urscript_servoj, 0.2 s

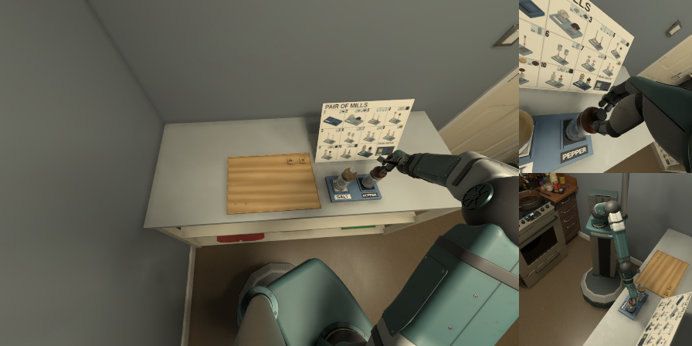R joints -30 48 93 2 6, 614 338 183, -2 6 -100, 90 43 1, 30, tips 14 24 125, 24 69 125, 6 68 125. Torso joints 772. Base. Head 62 62. Camera -30 230 885, 22 42 -88, 88 -47 0
servoj([-0.5195, 0.8290, 1.6161, 0.0379, 0.0972])
rq_move(175)
set_thumb([0.014, 0.024, 0.125])
set_index([0.024, 0.069, 0.125])
set_middle([0.006, 0.068, 0.125])
set_torso([0.772])
set_base([0.000, 0.000, 0.0000])
set_head([1.0827, 1.0808])

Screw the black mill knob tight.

servoj([-0.5473, 0.8259, 1.6246, 0.0073, -0.3451])
rq_move(176)
set_thumb([0.015, 0.024, 0.124])
set_middle([0.006, 0.069, 0.125])
set_base([0.000, 0.000, -0.0002])
